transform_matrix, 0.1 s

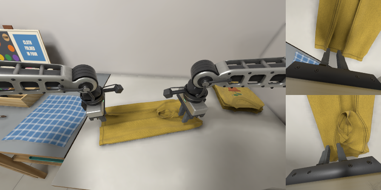R 356 -235 853, 6 -1 -100, 100 0 6, 22. L 433 84 846, 15 0 -99, -99 1 -15, 22. Base. Head -12 43. Camera 121 -17 1229, 72 -15 -68, -21 -98 0
right matrix: 0.004 0.998 0.057 0.356 1.000 -0.003 -0.006 -0.235 -0.006 0.057 -0.998 0.853; gripper: 0.022
left matrix: -0.005 -0.989 0.148 0.433 -1.000 0.005 0.002 0.084 -0.003 -0.148 -0.989 0.846; gripper: 0.022
base: 0.000 0.000 0.000
head: -0.210 0.749

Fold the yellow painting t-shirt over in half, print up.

right matrix: 0.003 1.000 0.013 0.354 1.000 -0.003 -0.005 -0.235 -0.005 0.013 -1.000 0.880
left matrix: -0.005 -0.998 0.068 0.430 -1.000 0.005 0.001 0.094 -0.002 -0.068 -0.998 0.872
